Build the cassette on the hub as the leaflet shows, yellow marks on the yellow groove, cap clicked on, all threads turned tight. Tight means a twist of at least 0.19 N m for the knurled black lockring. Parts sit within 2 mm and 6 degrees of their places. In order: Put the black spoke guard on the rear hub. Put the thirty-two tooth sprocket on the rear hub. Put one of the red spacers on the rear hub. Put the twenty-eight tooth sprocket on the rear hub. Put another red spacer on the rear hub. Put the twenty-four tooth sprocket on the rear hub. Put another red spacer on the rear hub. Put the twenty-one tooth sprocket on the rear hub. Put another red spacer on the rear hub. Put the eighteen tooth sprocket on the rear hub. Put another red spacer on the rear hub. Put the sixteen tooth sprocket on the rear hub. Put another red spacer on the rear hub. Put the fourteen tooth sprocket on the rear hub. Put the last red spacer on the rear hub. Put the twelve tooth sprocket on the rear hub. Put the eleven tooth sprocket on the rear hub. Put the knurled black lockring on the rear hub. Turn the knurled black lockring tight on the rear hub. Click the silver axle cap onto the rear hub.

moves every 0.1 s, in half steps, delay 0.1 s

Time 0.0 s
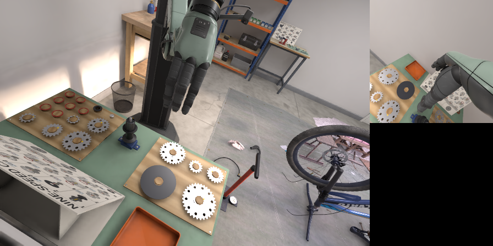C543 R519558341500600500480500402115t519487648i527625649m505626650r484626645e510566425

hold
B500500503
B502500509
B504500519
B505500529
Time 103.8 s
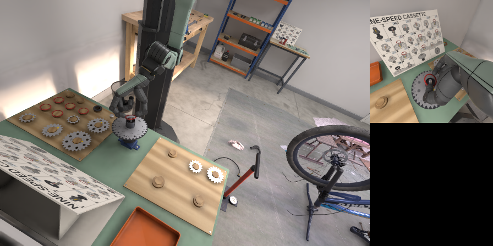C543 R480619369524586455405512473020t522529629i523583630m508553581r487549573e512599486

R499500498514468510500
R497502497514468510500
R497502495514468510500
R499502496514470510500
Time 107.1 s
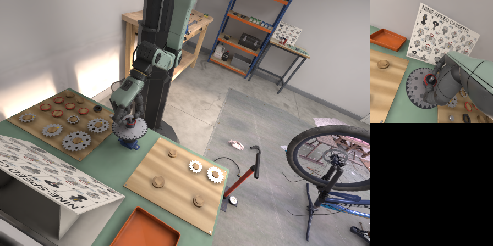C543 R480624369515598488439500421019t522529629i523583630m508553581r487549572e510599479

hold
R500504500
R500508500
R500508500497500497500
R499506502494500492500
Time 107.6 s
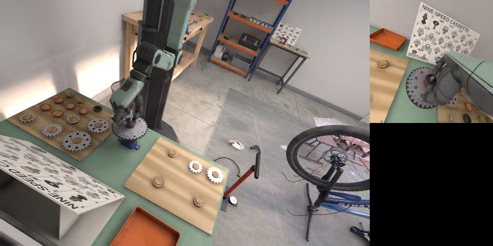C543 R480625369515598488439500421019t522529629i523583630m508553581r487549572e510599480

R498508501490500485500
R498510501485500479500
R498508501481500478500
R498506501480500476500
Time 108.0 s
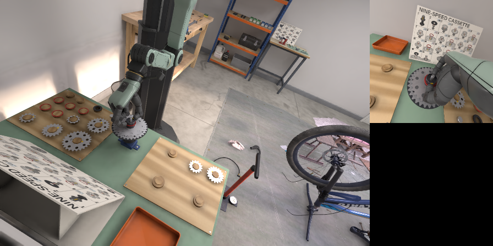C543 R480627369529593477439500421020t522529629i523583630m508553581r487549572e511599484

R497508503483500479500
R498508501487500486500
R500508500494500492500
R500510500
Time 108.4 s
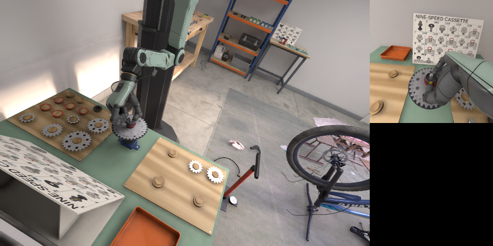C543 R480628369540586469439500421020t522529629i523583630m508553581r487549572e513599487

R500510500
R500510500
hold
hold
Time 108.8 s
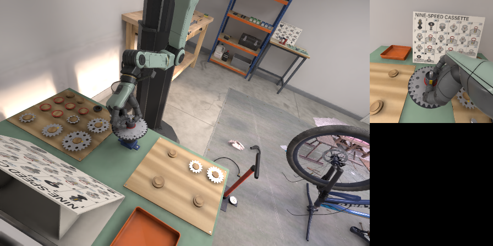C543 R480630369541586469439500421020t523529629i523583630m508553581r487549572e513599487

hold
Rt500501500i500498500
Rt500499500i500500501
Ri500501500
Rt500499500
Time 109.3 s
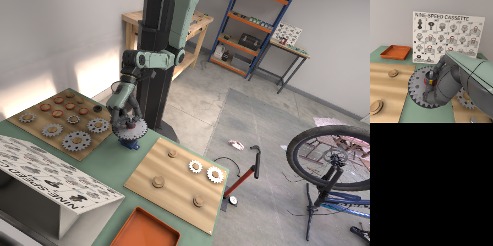C543 R480630369540586469439500421020t522529629i523582631m508553581r487549572e513599487

Rt500499500i500502500
Rt500498500i500503500m500500501r500500501
Rt500495500i499505500
Rt500496500i499506500
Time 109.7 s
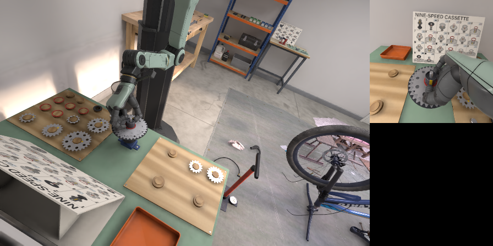C543 R480630369540586469439500421023t522527629i523585631m508553581r487549572e513599487

hold
Ri500503500
R500492500i500502500
R500478500
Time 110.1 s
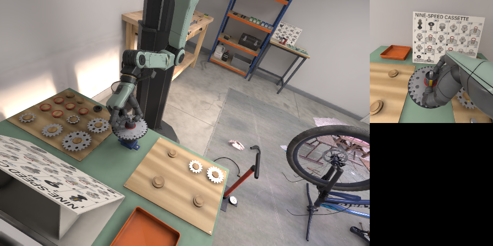C543 R480629369540586469439500421029t522523629i522590630m508553582r487549573e513599487

R500468500i500499500m500500503r500499502
R502466501i500498500m500500505r500499504
R502474501m500500506r500499505
Rr500500504
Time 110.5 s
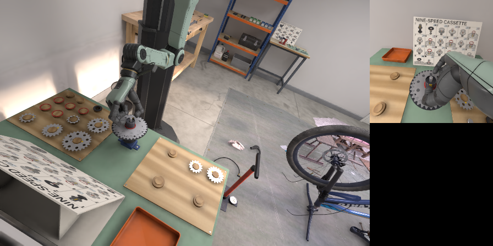C543 R480623369540586469439500421029t523523629i522589630m508552587r487548576e512599486

Rm500500503r500500503
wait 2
Rt500500501i500501502
Rt500495509i498508511
Rt501482518i497522518
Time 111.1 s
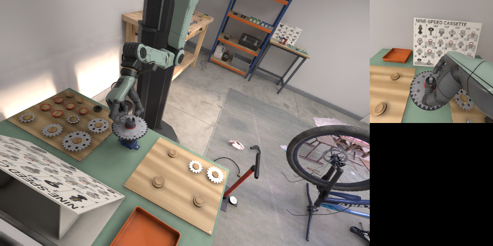C543 R480622369540586469439500421029t522523630i522590632m508552590r487548579e512599485

Rt500470517i498529515
Rt498471509i500522507
hold
Rt498493500i501506499
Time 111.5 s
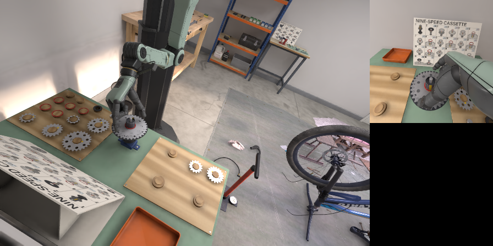C543 R480622369540586469439500421078t521490648i520621649m508552590r487548579e512599485

Rt498497499i500504499
hold
hold
R498478499t500503501i500499500
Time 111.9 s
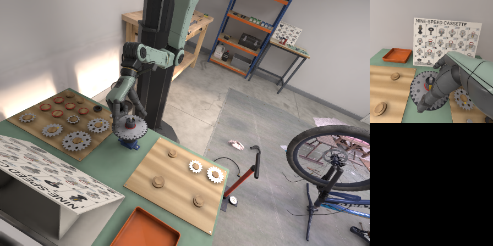C543 R480622369540586469439500421083t519487647i520625648m508552590r487548579e512599485

R492456500500504500500t500506502i500496502
R466458495503512503500t500509501i500493501
R439470489505520504500t500510500i500490501
R417484483507526504500t500509500i500489500
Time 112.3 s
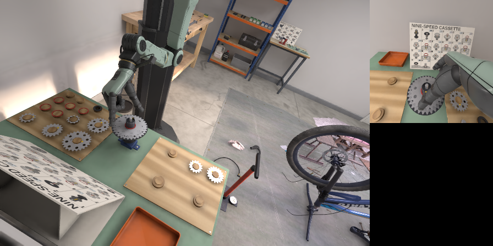C543 R473614368536587467432501426070t519496650i520617651m508552590r487548579e509599480

R410496481509528505500t500507499i500493499
R410506481510530507500t500504498i500498499
R411516484510532507500t500502500i500496500
R421536484510532507500i500498500
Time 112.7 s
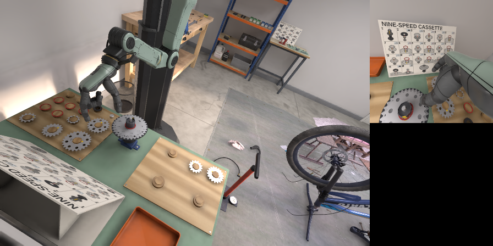C543 R452615364526591467417503444058t519504648i520610650m508552590r487548579e502598470

R433556486509532507500t500508501i500490501m500500499r500500499
R443570488508532508500t500501500i500498500m499500500r500500501
R451580489510532509500t500502500i500496500m499500500r500500501
R457582490508530508500i500503499m500500501r500500501
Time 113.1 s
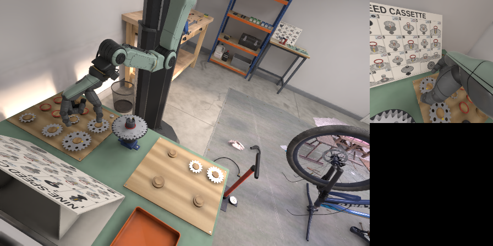C543 R439628361515594468407502462052t519507649i520604650m508552589r487548579e500597466

R461578491509526507500i500502500
R472566494505518505500
R487548496503510505500
R498528499501504502500
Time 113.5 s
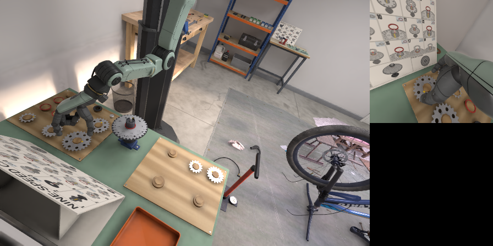C543 R431644359507596471402500479054t519507649i520606650m508552590r487548580e498596461

R502510501
hold
hold
R500514500
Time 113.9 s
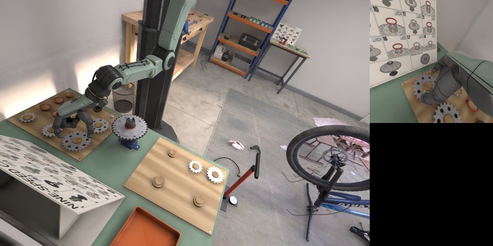C543 R431645359506596471402500479054t519507649i520606650m508552590r487548580e499596461

R500526500
R502528501
R502520501
R502510501
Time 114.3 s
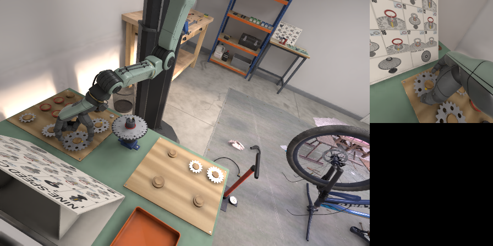C543 R431650359506596471402500479054t519507649i520606650m508552590r487548580e499596461

R500502500
Rt500499500
hold
Rt500500499i500499500
Rt500503500i500495500
Rt500504500
Rt500505500i500495500
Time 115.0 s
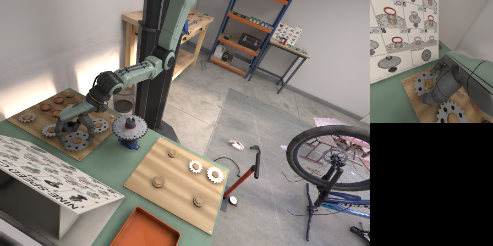C543 R431651359506596471402500479050t520508649i520602650m508552590r487548580e499596461

Rt500504500i500495500
Rt500504500i499500500
Rt500502500i500498500m500500499
Rt500506500i501494500m500500497r500500498
Rt500509500i501490500m500499496r500500496
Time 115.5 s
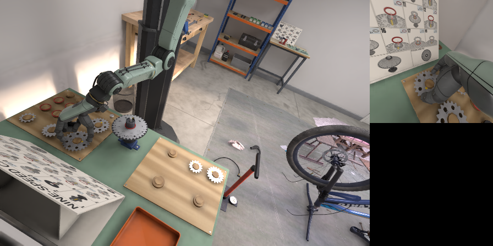C543 R431651359506596471402500479047t520511649i519602650m508552589r487548580e499596461

Rm500500496
Rm500500496r500500496
Rm500500496r500500497
Rm500500496r500500497
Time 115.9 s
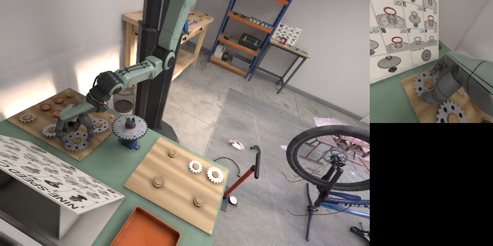C543 R431651359506596471402500479047t520511649i520601650m508552585r487548576e499596461

Rm500500496r500500497
hold
R500498500m500500496r500501497
R500490500
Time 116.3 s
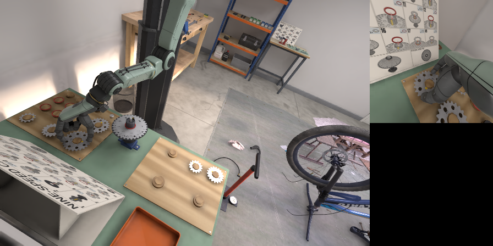C543 R431651359506596471402500479047t520511649i520601650m508552580r487548572e499596461

R500480500m500501497r500501497
R500472500
R500470500m500502499r500501498
R500480500
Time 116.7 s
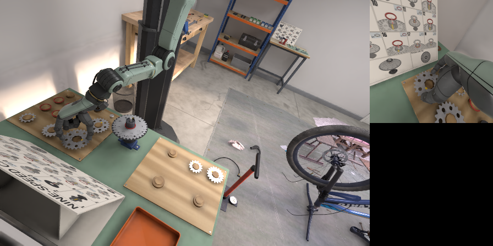C543 R431647359506596471402500479048t520511649i520601650m508553576r487550569e499596461

R500494500
Rr500502499
hold
R502496501500498500500
R508480500501492498500
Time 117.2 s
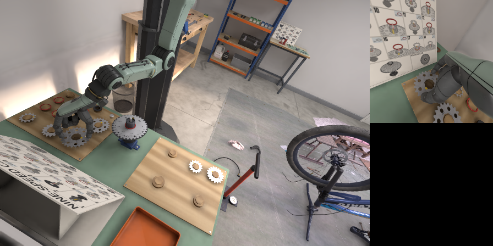C543 R431645359506596471402500479048t520511649i520601650m508555576r487552567e499596461

R516462502502486499500
R528456506502478499500
R536456506502470499500
R540454505502466499500
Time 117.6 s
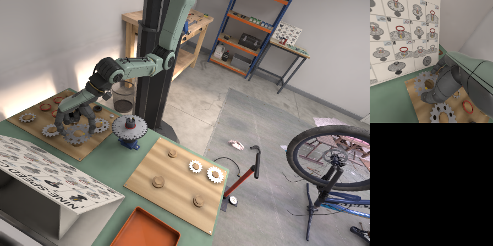C543 R435638360510596473405501469048t520511649i520601650m508555576r487552567e499596463

R542454505503464497500
R542456505503464497500
R542456505501464496500
R542456505501464496500
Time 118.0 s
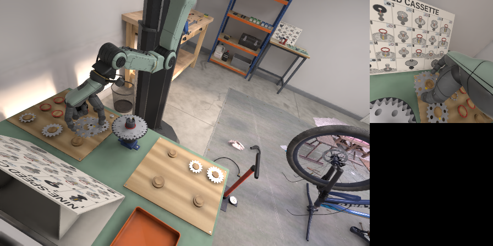C543 R446627362518596479418503442048t520511649i520601650m508555576r487552567e500597465

R542454505503464497500
R543454504504464495500
R543456504504464495500
R542460505503464497500
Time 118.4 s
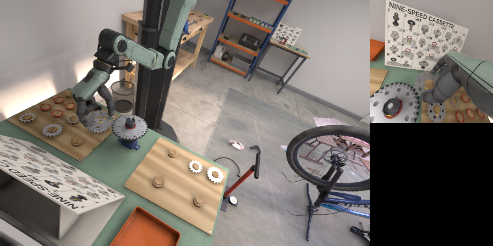C543 R456617363525596487437506423048t520511649i520601650m508555576r487552567e498596464

R546464505503464497500
R550472506503464497500
R554482507503464497500
R559490506504464495500
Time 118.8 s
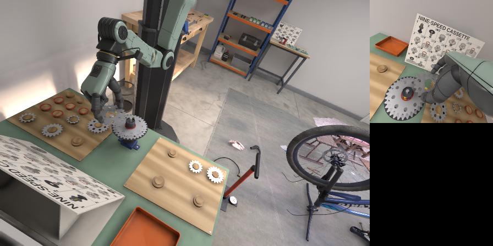C543 R465611365528596495457508410048t520511649i520601650m508555576r487552567e497596461

R559498506504466495500
R550508506501470496500
R540518505501476496500
R522526502502488499500
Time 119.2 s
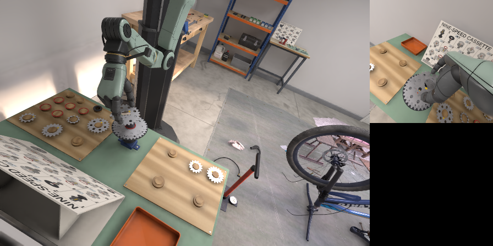C543 R478611367530595505484510402048t520511649i520601650m508555576r487552567e498596461

R506530502
R500520500
hold
R500498500
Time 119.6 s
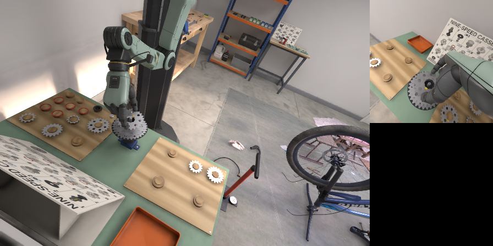C543 R480616367530595507487511401048t520511649i520601650m508555576r487552567e499596462

hold
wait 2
R500502500498500499500
R502506501
R502508501
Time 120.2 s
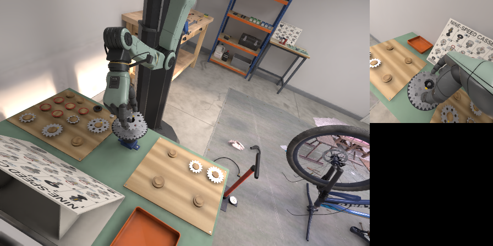C543 R480617367530595506487510401048t520511649i520601650m508555576r487552567e500596463

R500508500
R499504502
R501500504
R501500504
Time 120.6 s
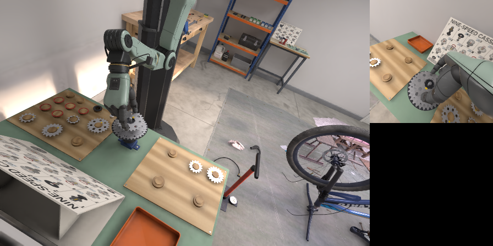C543 R480618368530595506487510401048t520511649i520601650m508555576r487552567e500596464

R501500504498500501500
R500500506493500502500
R500500506489500501500
R500502506487500501500
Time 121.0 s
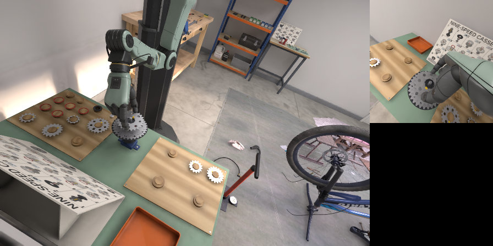C543 R480618368529596502487506401048t520511649i520602650m508555576r487552567e501597465

R501502504487500501500
R501502502
R501502498498500501500
R501502498
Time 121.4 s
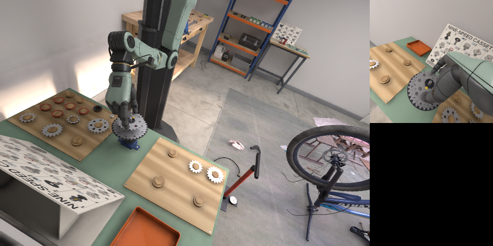C543 R480618368529596495487499401048t520511649i520602650m508555576r487552567e503598470

hold
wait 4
R501498498
hold
hold
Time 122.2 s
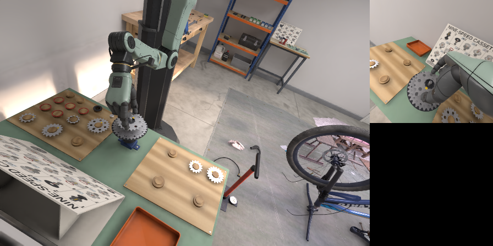C543 R480618368529596495487499401048t520511649i519601650m508555576r487552567e503598470

hold
R500502500
R500506500
R502510501
R500510500
R500512500
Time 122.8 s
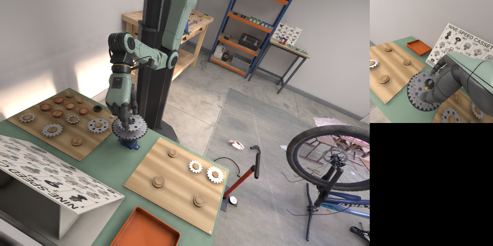C543 R481620368529596495487499401048t520511649i519601650m508555576r487552567e503598471

R500510500
R500510500
R500510500
R500510500
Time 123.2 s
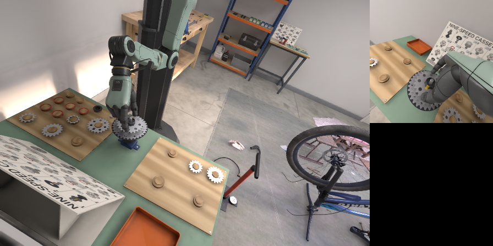C543 R480622368529596496487499401048t520511649i519601650m508555576r487552567e504598471

R500510500
R500508500
hold
hold
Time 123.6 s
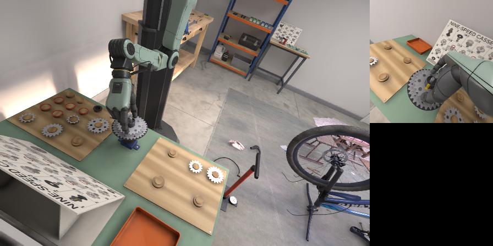C543 R480624368529596495487499401048t520511649i519601650m508555576r487552567e504598472

hold
Rt500508500i500493500
Rt500501501i500501501m500499502r500499501
Rt500491501i500509501m500499506r500498504
Rt500486501i500521499m500498509r500497508
Rt500480498i500522497m500500507r500497508
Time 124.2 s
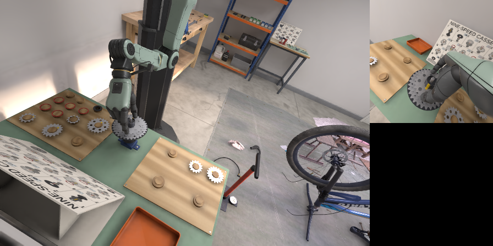C543 R480624368529596495487499401050t520509650i519603651m508554578r487551568e504598472

Rm500500507r500498508
Rt500490498m500500505r500499506
hold
hold
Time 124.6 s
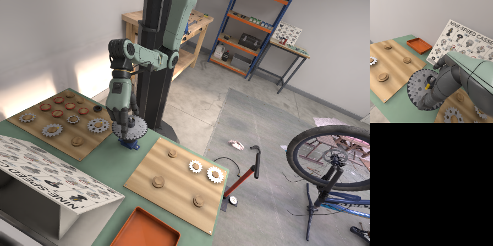C543 R480624368529596495487499401081t520488648i519623649m508553589r487548579e504598472

hold
R490486507t500504501i500496501
R473474515t500507501i500493501
R446480531499500502500t500510501i500490500
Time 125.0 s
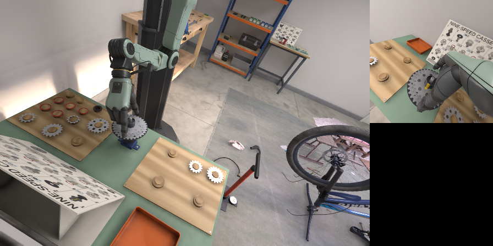C543 R479622369529596495487499401078t520489648i520619650m508553589r487548580e503598471

R423494545t500511500i500493499
R413508551501502502500t500511500
R411520550501502504500t500511500i500496499
R416532549501500504500t500510499i500493500
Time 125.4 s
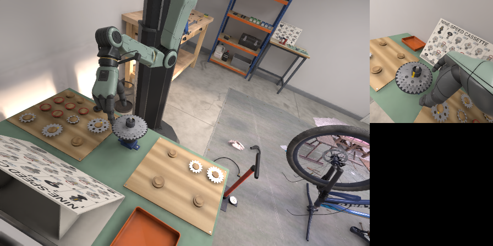C543 R462622379527596495486498401059t520503648i520609650m508553589r487548580e500598472

R418542548503500505500t500510494i500490496
R421550546503500505500t501511486i500489490
R423552545501500504500t501511482i501490485
R423554545501500504500t501506488i502491485
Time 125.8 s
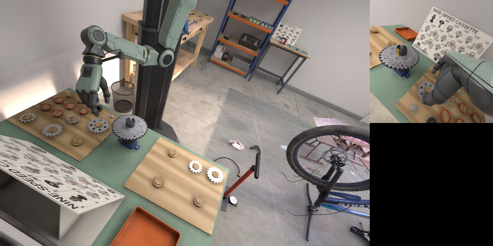C543 R444632389525597495486498401038t521518639i520596643m508553589r487548580e495597473

R426556544501500504500t501505493i501497492
R426554542503502505500t501504497i501497495
R433554539503502505500t501504498i500500501r500501499
R453550528501500504500t501509497i501492499m500500498r500501497
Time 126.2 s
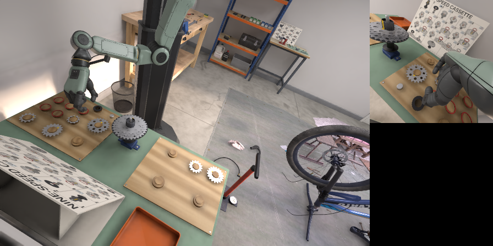C543 R429642398523597495486498401028t522524629i522590632m508553589r487548580e490596472

R475542516t500499500i500498499m500500501r500501500
R490522506t499500500i501497498m500499500
Rt500496501i500502499m500500501r500499502
R500500500
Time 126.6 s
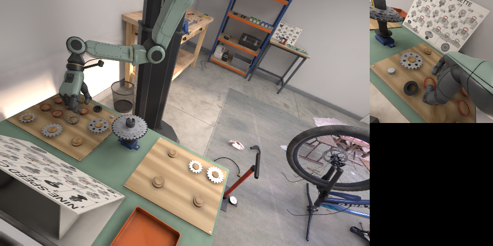C543 R422651402522598495486498401023t522527628i522586630m508552589r487549580e486595472

hold
R501502498
R501512498499500502500
R499524498
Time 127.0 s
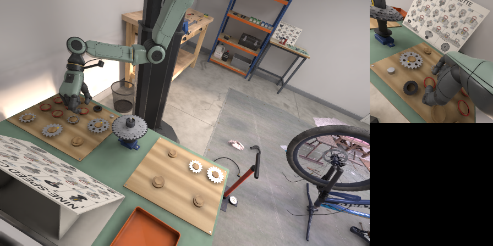C543 R421652402521598495486498401025t522526628i522587630m508553589r487548580e486595472

R499524498499500502500
R498518499
R500510500
hold
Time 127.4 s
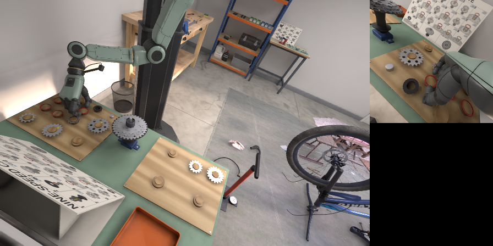C543 R421656401520598495486498401025t522525628i522587630m508553589r487548580e486595472

hold
hold
Ri500501501
Rt500502500i500499500
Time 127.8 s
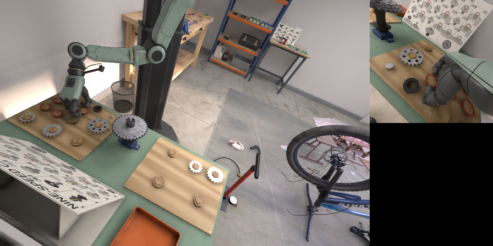C543 R421656401520598495486498401025t522525628i522587630m508553589r487548580e486595472

Rt500505500i500495500
hold
Rt500504500i501495500
Rt500498500i500500501
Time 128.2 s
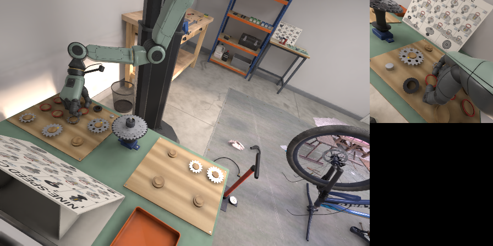C543 R421656401520598495486498401020t522529629i523583630m508553589r487548580e486595472

Rt500500499i500498499m500500498r500501498
Rm500500496r500500496
Rt500502499i500497499
Rt500502500m500500496r500500496
